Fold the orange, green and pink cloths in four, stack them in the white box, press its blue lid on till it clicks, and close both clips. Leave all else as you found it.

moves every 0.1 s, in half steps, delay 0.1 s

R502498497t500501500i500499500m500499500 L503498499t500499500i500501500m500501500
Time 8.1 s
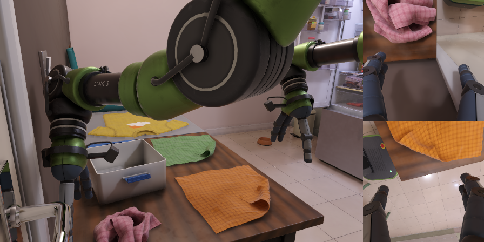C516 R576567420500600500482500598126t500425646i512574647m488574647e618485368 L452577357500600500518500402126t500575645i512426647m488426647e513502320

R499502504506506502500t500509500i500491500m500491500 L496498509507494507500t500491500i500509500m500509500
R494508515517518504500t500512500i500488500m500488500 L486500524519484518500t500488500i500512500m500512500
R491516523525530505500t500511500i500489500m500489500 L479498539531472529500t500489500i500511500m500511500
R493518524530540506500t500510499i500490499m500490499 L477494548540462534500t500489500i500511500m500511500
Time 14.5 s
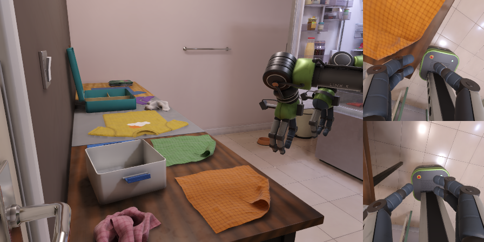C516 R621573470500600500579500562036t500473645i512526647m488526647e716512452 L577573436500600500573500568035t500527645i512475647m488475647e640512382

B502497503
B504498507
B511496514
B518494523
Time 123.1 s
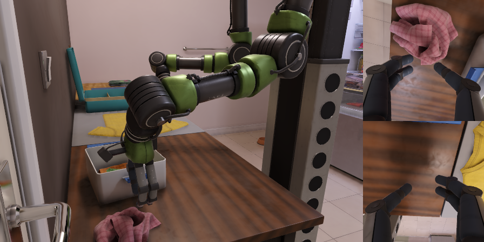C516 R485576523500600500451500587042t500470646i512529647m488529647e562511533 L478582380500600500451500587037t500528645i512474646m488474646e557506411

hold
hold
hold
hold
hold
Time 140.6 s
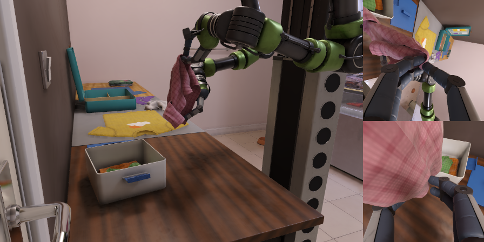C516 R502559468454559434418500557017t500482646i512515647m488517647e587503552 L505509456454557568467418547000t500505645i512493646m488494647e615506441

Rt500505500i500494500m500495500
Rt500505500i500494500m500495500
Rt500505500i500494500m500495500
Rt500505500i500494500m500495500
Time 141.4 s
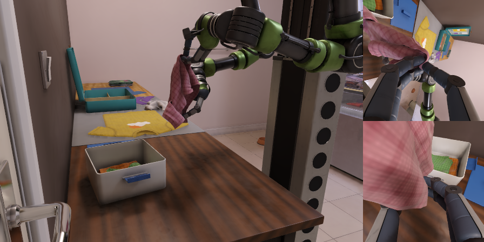C516 R502559468454559434418500557000t500492646i512504648m488506647e587503552 L505509456454557568467418547000t500505645i512493646m488494647e615506441

Rt500508496i500492496m500494497
Rt500519490i500483491m500486493
Rt500528482i500475486m500478488
Rt500531480i500474484m500476486
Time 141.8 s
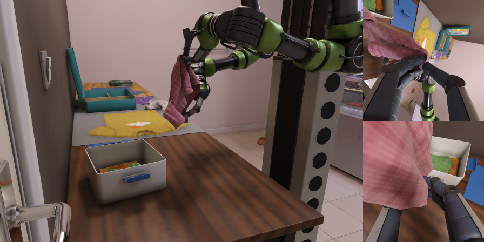C516 R502559468454559434418500557000t500493646i512504648m488504647e587503552 L505509456454557568467418547000t500505645i512493646m488494647e615506441

hold
Rt500529481m500478487
hold
Ri500475485
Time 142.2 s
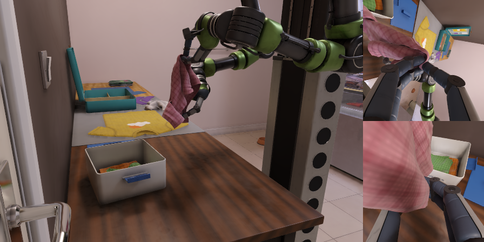C516 R502559468454559434418500557000t500494645i512503647m488502646e587503552 L505509456454557568467418547000t500505645i512493646m488494647e615506441

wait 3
R500486510503506485500 L506510492491504496500
R501472520507514468500 L511522481481506492500
R501456527509522451500 L517538468471512485500
R500446529513526441500 L521548461464514483500
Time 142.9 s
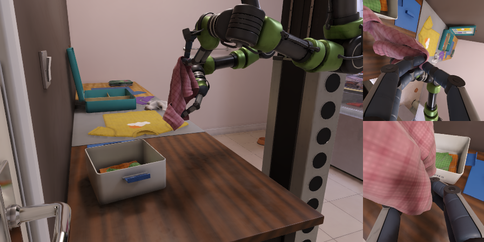C516 R502556471459567438422510562000t500495645i512503647m488502646e588503551 L506512453458564564466423554000t500505645i512493646m488494647e613507441

R498434528514528437500 L524558454459516479500
R497424522513530434500 L526562450455518477500
R498410513514530432500 L528564449454518476500
R498400506514532432500 L528562449454518476500
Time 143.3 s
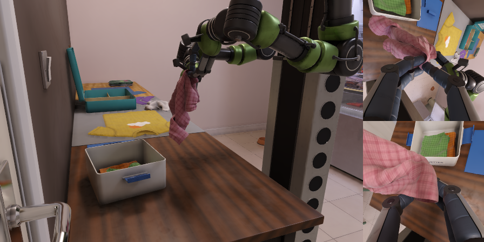C516 R502546475474581447437528573000t500495645i512502647m488502646e586504548 L510521447470580552464440571000t500505645i512493646m488494647e609508440

R498394503514530432500 L525560452455518477500
R499394502513530434500m500479488 L523556455460518477500
R499408502510526442500 L520548463465514481500
R500426500510522453500 L516536472473512486500
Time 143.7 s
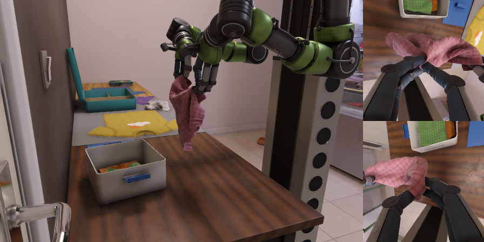C516 R502528475501590457466541585000t500495645i512502647m488502646e573509542 L514532437487594532466466588000t500505645i512494645m488494647e604510437

R500454500507514468500 L511522483482506490500
hold
hold
L503500499
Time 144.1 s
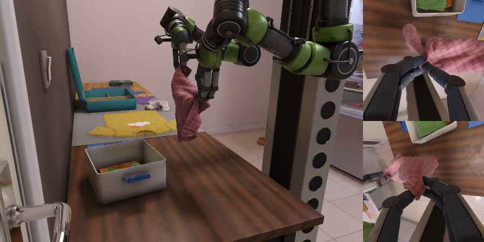C516 R502523475511591459477542588000t500495645i512502647m488502646e568510540 L516535435492597525467474591000t500505645i512494645m488494647e603510436

R502498501
hold
hold
hold
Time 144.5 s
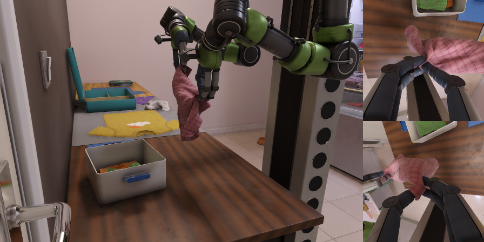C516 R502522475511591459477542588000t500495645i512502647m488502646e568510540 L516535435492597525467474591000t500505645i512494645m488494647e603510436

hold
hold
hold
Li500519490
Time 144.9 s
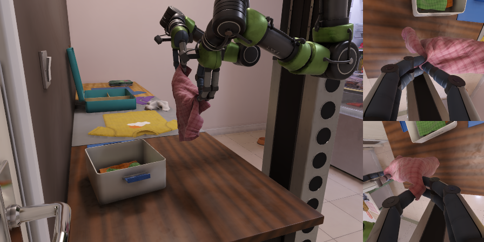C516 R502522475511591459477542588000t500495645i512502647m488502646e568510540 L516535435492597525467474591000t500505645i512494645m488494647e603510436

Lt500482488i500511493m500515491
Lt500503497i500494499m500496497
Lt500519500i500481501m500481499
Lt500525502i500478502m500478501
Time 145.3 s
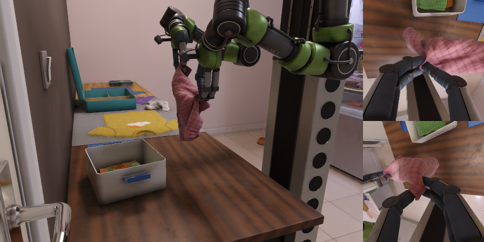C516 R502522475511591459477542588000t500495645i512502647m488502646e568510540 L516535435492597525467474591003t500510643i512488645m488489645e603510436

Lm500481502
Lt500510501i500492501m500491501
Lm500497500
R503498499 L503500502499502502500
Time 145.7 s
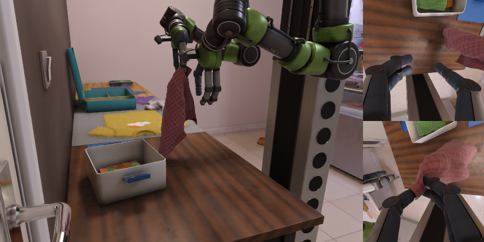C516 R502522475511591459477542588000t500495645i512502647m488502646e568510540 L516535435492597525467474591040t500530646i512472647m488472647e603510436

R502492497491502499500 L509506511495508514500
R501484491482506498500 L519514525493514529500
R502476487473508496500 L530524537489520545500
R503472485470510494500 L536530546485526555500
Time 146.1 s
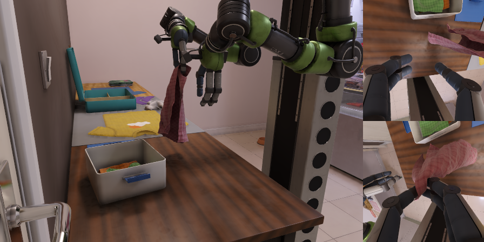C516 R501520474511587452480549585000t500495645i512502647m488502646e569510540 L517537438481596522476474593041t500530646i512472647m488472647e611508439

R503472485467512495500 L540534551483528561500
R501472484467512495500 L540534551482530563500
R500472483467512495500 L540536551482530565500
R500472483467510495500 L538536550482530565500
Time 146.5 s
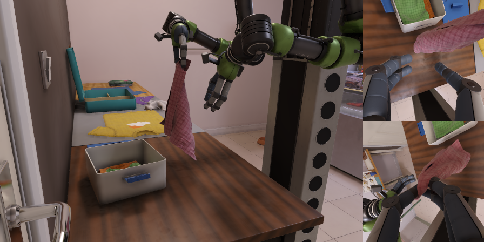C516 R502516471510577437487564576000t500495645i512502647m488502646e573509540 L523543446453586519500479598041t500530646i512472647m488472647e631499443

R498472482467510495500 L538538550482530565500
R500474483467510495500 L537536549481530564500
R500476483470510494500 L534532542483526556500
R500478486472510495500 L529526536486522549500
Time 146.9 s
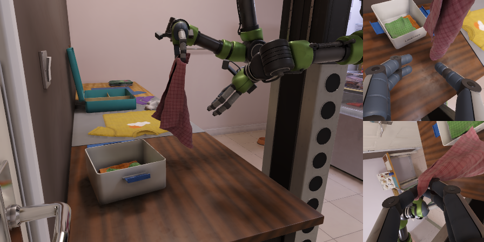C516 R501511468508564424492577564000t500495645i512502647m488502646e577508540 L528548454429567521522493597041t500530646i512472647m488472647e646489440

R500484490 L519518522490514532500
R499490494489504498500
hold
hold
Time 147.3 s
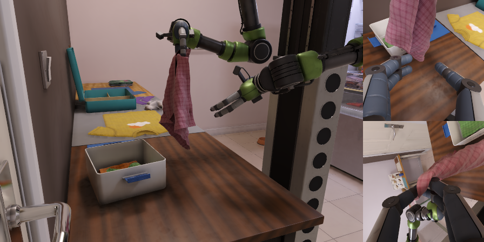C516 R501509466507558419496582557000t500495645i512502647m488502646e579507540 L530550457421557523528500596041t500530646i512472647m488472647e649487437

hold
hold
hold
hold
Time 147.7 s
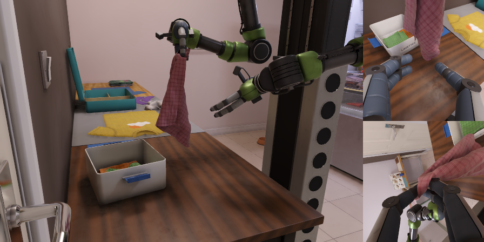C516 R501509466507557418496582557000t500495645i512502647m488502646e579507540 L530550457421557523528500596041t500530646i512472647m488472647e649487437

hold
hold
hold
hold
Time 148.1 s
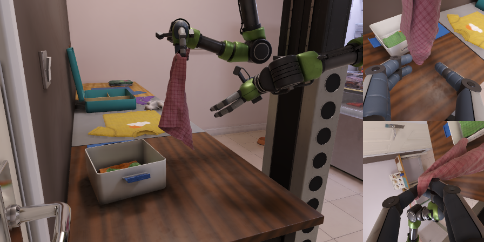C516 R501509466507557418496582557000t500495645i512502647m488502646e579507540 L530550457421557523528500596041t500530646i512472647m488472647e649487437

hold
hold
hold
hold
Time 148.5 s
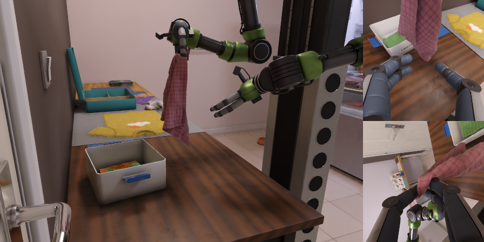C516 R501509466507557418496582557000t500495645i512502647m488502646e579507540 L530550457421557523528500596041t500530646i512472647m488472647e649487437

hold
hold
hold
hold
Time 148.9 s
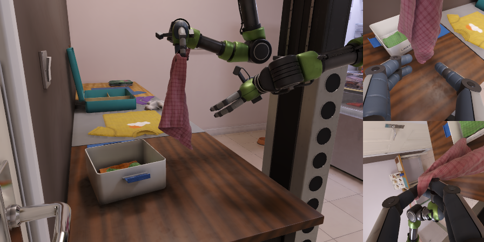C516 R501509466507557418496582557000t500495645i512502647m488502646e579507540 L530550457421557523528500596041t500530646i512472647m488472647e649487437

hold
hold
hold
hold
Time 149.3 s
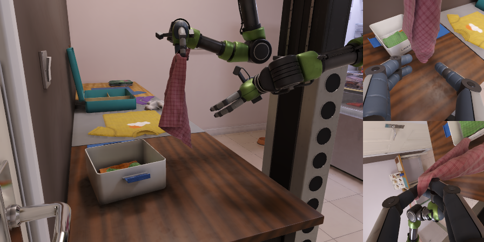C516 R501509466507557418496582557000t500495645i512502647m488502646e579507540 L530550457421557523528500596041t500530646i512472647m488472647e649487437

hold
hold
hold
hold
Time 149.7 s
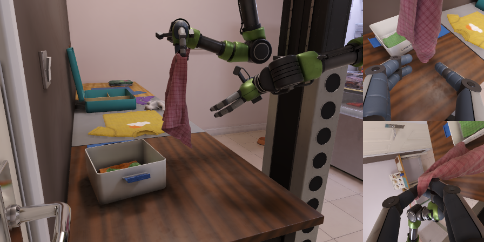C516 R501509466507557418496582557000t500495645i512502647m488502646e579507540 L530550457421557523528500596041t500530646i512472647m488472647e649487437

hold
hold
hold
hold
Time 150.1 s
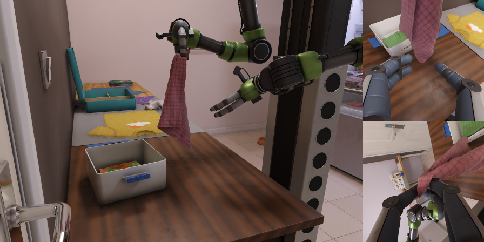C516 R501509466507557418496582557000t500495645i512502647m488502646e579507540 L530550457421557523528500596041t500530646i512472647m488472647e649487437

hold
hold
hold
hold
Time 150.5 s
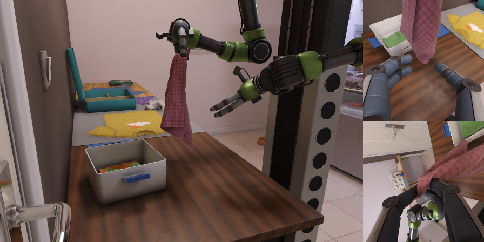C516 R501509466507557418496582557000t500495645i512502647m488502646e579507540 L530550457421557523528500596041t500530646i512472647m488472647e649487437

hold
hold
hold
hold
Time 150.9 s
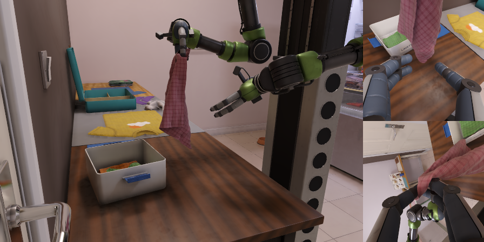C516 R501509466507557418496582557000t500495645i512502647m488502646e579507540 L530550457421557523528500596041t500530646i512472647m488472647e649487437

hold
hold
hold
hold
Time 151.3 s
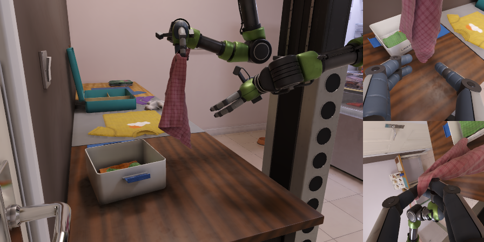C516 R501509466507557418496582557000t500495645i512502647m488502646e579507540 L530550457421557523528500596041t500530646i512472647m488472647e649487437

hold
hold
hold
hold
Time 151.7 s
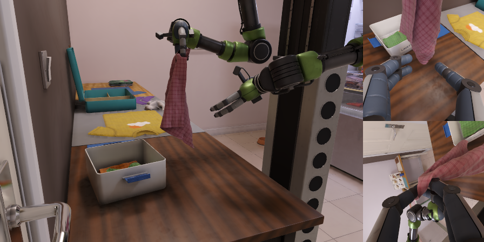C516 R501509466507557418496582557000t500495645i512502647m488502646e579507540 L530550457421557523528500596041t500530646i512472647m488472647e649487437

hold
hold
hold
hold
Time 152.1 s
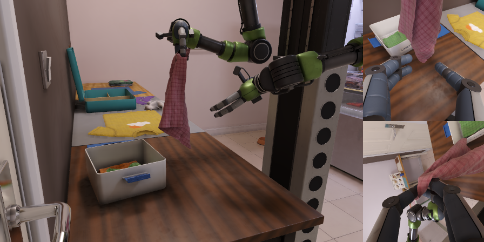C516 R501509466507557418496582557000t500495645i512502647m488502646e579507540 L530550457421557523528500596041t500530646i512472647m488472647e649487437

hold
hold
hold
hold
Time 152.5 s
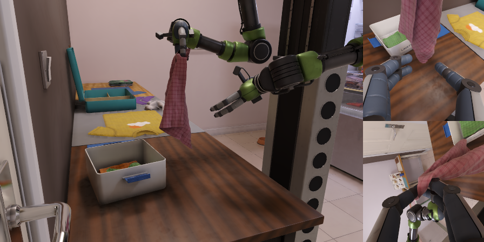C516 R501509466507557418496582557000t500495645i512502647m488502646e579507540 L530550457421557523528500596041t500530646i512472647m488472647e649487437

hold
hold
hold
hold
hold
